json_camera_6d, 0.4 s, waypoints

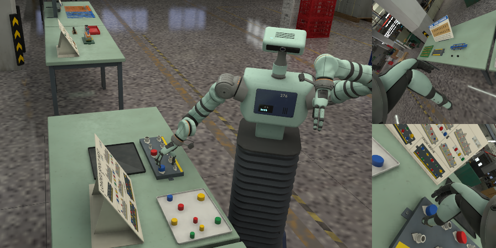R -93 192 1815, -4 89 45, -96 9 -28, 52, tips 9 7 104, 19 72 106, 3 72 105. L 456 -9 1349, -4 90 44, 20 -43 88, 81, tips 13 10 103, 18 -89 104, 3 -90 105. Base. Camera 1056, 4 -89 -44
{"right": {"position": [-0.093, 0.192, 1.815], "rotation": [0.288, 0.443, -0.849, -0.957, 0.092, -0.276], "gripper": 0.052, "thumb": [0.009, 0.007, 0.104], "index": [0.019, 0.072, 0.106], "middle": [0.003, 0.072, 0.105]}, "left": {"position": [0.456, -0.009, 1.349], "rotation": [-0.978, -0.126, 0.165, 0.204, -0.427, 0.881], "gripper": 0.081, "thumb": [0.013, 0.010, 0.103], "index": [0.018, -0.089, 0.104], "middle": [0.003, -0.090, 0.105]}, "base": [0.000, 0.000, 0.000]}

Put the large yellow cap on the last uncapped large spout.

{"right": {"position": [0.019, 0.241, 1.717], "rotation": [0.562, 0.396, -0.726, -0.826, 0.222, -0.519], "gripper": 0.060, "thumb": [0.012, 0.003, 0.104], "index": [0.018, 0.075, 0.106], "middle": [0.004, 0.075, 0.105]}, "left": {"position": [0.456, -0.008, 1.348], "rotation": [-0.978, -0.126, 0.165, 0.204, -0.427, 0.881], "gripper": 0.081, "thumb": [0.013, 0.010, 0.103], "index": [0.018, -0.089, 0.104], "middle": [0.003, -0.090, 0.105]}, "base": [0.000, 0.000, 0.000]}
